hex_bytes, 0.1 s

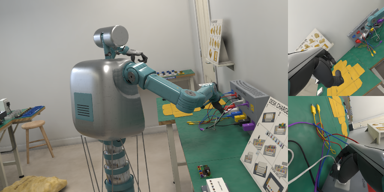R 386 558 1906, 50 86 -1, 2 0 100, 0, tips 18 35 107, 19 55 109, 6 44 74. L -52 252 2270, 26 97 -1, -97 26 3, 13, tips 17 -28 107, 17 -67 108, 6 -44 74. Base. Camera 1424, -3 20 98, 99 15 0

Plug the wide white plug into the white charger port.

7F17FD809800800800FFF8008008007F681E800800800800800800800800800800DDE800800800800800800800800800800800800
